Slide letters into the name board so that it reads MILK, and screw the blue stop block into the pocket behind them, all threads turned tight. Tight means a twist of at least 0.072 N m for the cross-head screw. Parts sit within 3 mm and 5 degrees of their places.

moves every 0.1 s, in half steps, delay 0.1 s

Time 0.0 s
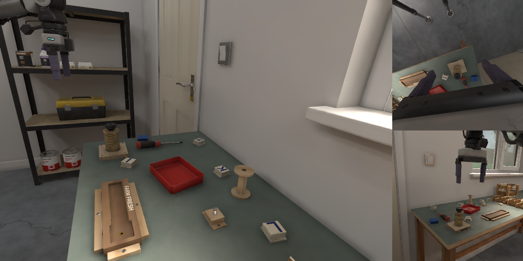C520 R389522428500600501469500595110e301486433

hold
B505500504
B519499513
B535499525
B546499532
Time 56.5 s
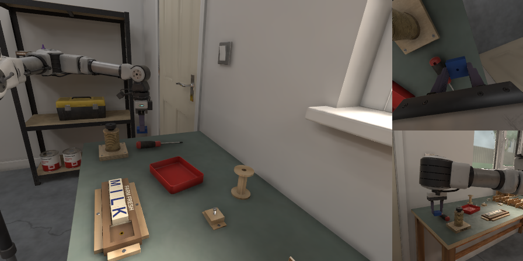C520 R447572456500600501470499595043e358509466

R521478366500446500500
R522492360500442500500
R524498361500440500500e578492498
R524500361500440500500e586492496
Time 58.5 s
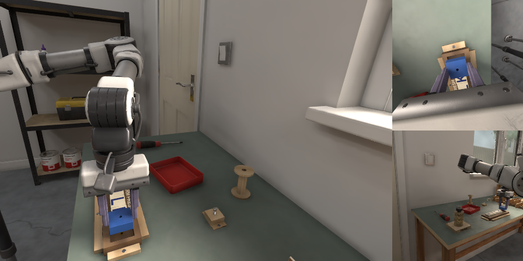C520 R466580333500600500409500459043e444500418

hold
hold
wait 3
R500512500
R499524502
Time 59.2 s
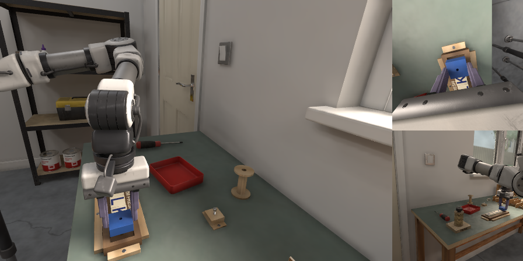C520 R466580333500600500409500459043e445501418

R499528502
R500522500
R500512500
R500504500
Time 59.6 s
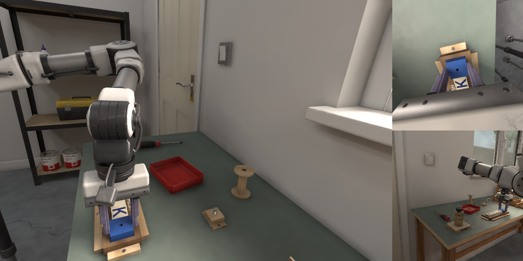C520 R466585333499600500409500459043e445503418

hold
hold
R500502500500500500521
hold
hold
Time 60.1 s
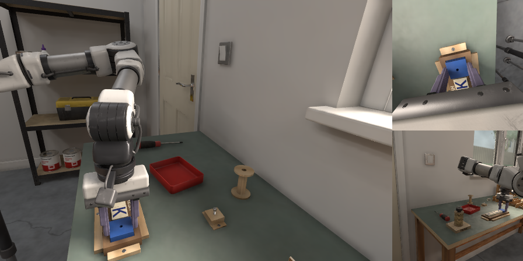C520 R466585333500600500409500459046e445503418

hold
hold
hold
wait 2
R504480502
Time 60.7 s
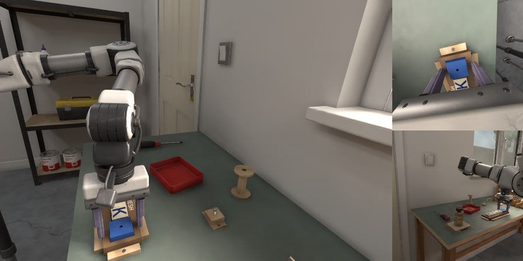C520 R466586333500600500409500459064e445503418

R513462505
R543460514
R569472523
R579482526500488500500
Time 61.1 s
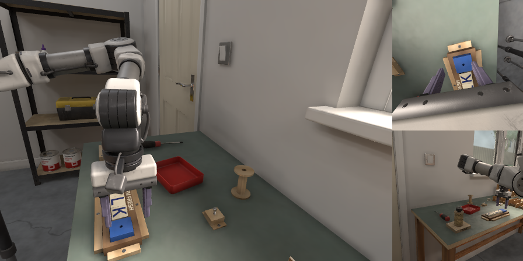C520 R474579336500600500409500459064e444500419

R571490524500472500500
R564492520500444500500
R562494520502420501500
R564494520503404499500
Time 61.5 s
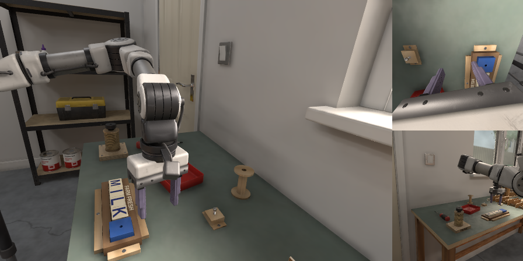C520 R488577340499600500429499429064e445500417

R566496521501400498500
R564496520501404498500
R564496520501414498500
R567496522503440499500
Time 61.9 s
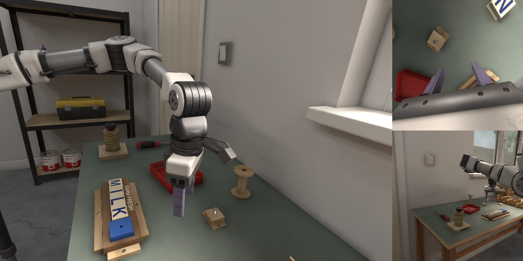C520 R502576344500600500489500401064e447499414

R574498526501466498500
R568502521500486500500
R556506518
R531506510
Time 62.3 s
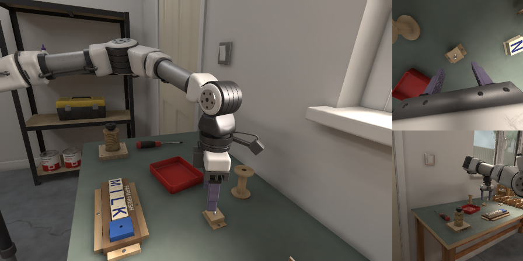C520 R515576349499600500505500400064e449503408

hold
R502500501
hold
hold
hold
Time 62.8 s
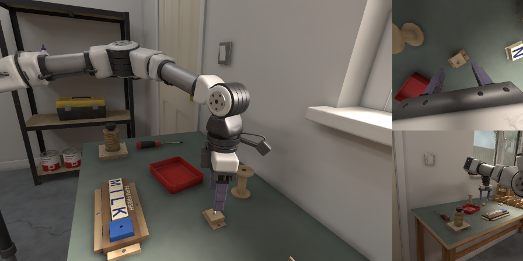C520 R517576349500600500505500400064e450503408

R499520497500506500460
R499540497500510500460
R499546497500508500460
R500534500
R500518500500500500462
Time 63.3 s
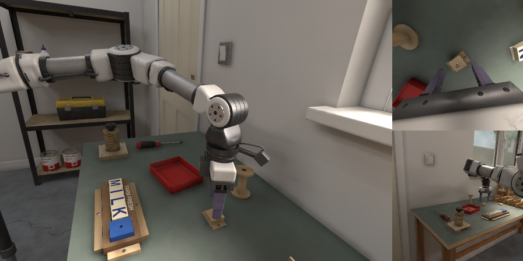C520 R517583349500600500500500400053e451507407

R500506500500500500500
hold
hold
hold
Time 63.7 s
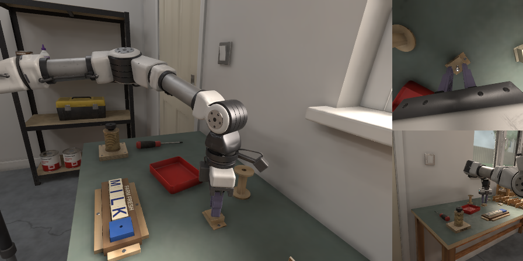C520 R517584349500600500500500400022e451508407

hold
hold
R500500500500500500478
hold
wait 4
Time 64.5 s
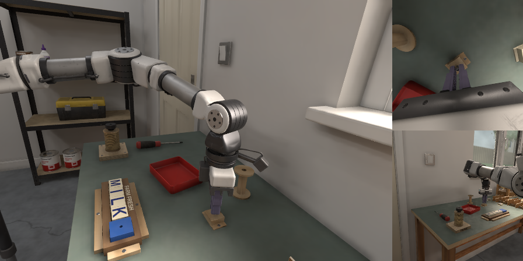C520 R517584349500600500500500400008e451508407

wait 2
R500480500
R500460500
R492448498
R479448493500494500500
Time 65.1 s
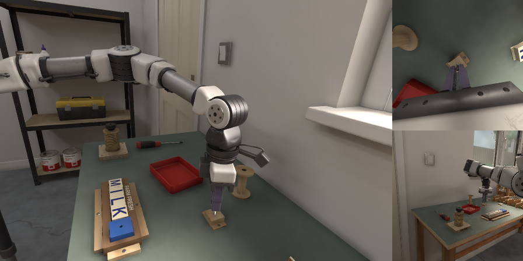C520 R517579349500600500500500400008e450504408

R446456482500470500500
R411468471500442500500
R387480465500422500500
R378490462500412500500
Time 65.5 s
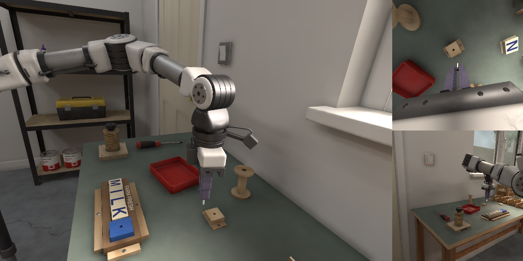C520 R503571345500600500527500404008e445494413

R374498460500406500500e479472523
R376504461502408501500e486488518
R387512465500422500500e496514516
R408518469500440500500e501512507
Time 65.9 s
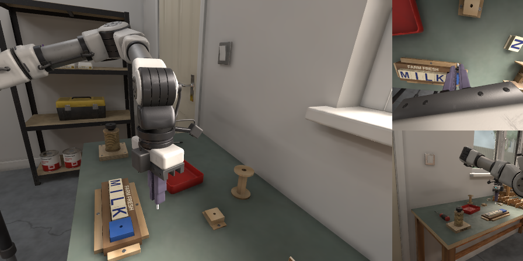C520 R478571337501600500579500439008e442490417

R437524478499464502500e504512500
R465522488e505508496
R486514497
R496506498500500500500
